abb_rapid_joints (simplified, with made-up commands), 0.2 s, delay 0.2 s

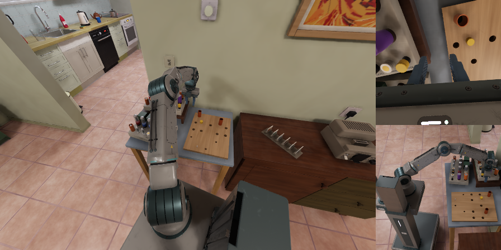R joints 59 59 -33 59 29 70 -1, 248 -642 171, 0 0 -100, -100 -5 0, 40. Torso joints 541. Base. Head -67 47. Camera -45 77 772, 27 -63 -73, -92 -40 0
MoveAbsJ [58.8,58.5,-32.8,58.5,29.5,70.2,-1.1], v10, fine, tool0;
g_MoveTo 39.7;
Set_torso [541.0];
Set_base [0.0,0.0,0.0];
Set_head [-66.5,47.0];

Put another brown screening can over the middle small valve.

MoveAbsJ [68.3,69.2,-31.1,43.7,30.3,72.7,-3.1], v300, fine, tool0;
